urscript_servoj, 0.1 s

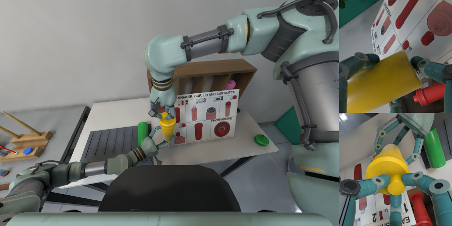R joints 115 10 -103 107 136 -92 77, 411 20 1091, 5 -2 -100, 74 68 2, 20, tips 0 -17 146, 16 9 146, -15 9 146. L joints 31 45 -83 123 107 32 -85, 408 5 940, 62 -78 -1, -1 0 -100, 55, tips 0 33 146, 33 -16 146, -33 -18 146. Torso joints 411. Base. Head 0 48. Camera 104 1 1444, 67 0 -75, 0 -100 0
servoj([2.0128, 0.1719, -1.7948, 1.8647, 2.3806, -1.5994, 1.3408]) # right
rq_move(220) # right
set_thumb([0.000, -0.017, 0.146]) # right
set_index([0.016, 0.009, 0.146]) # right
set_middle([-0.015, 0.009, 0.146]) # right
servoj([0.5452, 0.7856, -1.4445, 2.1548, 1.8605, 0.5639, -1.4847]) # left
rq_move(156) # left
set_thumb([0.000, 0.033, 0.146]) # left
set_index([0.033, -0.016, 0.146]) # left
set_middle([-0.033, -0.018, 0.146]) # left
set_torso([0.411])
set_base([0.000, 0.000, 0.0000])
set_head([0.0000, 0.8383])

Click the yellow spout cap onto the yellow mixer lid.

servoj([2.0258, 0.1737, -1.7907, 1.8571, 2.4004, -1.6092, 1.3340]) # right
rq_move(247) # right
set_thumb([0.000, 0.002, 0.136]) # right
set_index([-0.008, -0.006, 0.130]) # right
set_middle([0.009, -0.006, 0.129]) # right
servoj([0.5422, 0.7868, -1.4443, 2.1533, 1.8570, 0.5630, -1.4816]) # left
rq_move(183) # left
set_thumb([-0.001, 0.024, 0.144]) # left
set_index([0.000, -0.011, 0.134]) # left
set_middle([0.002, -0.011, 0.131]) # left
set_base([0.000, 0.000, -0.0003])
set_head([0.0019, 0.8381])
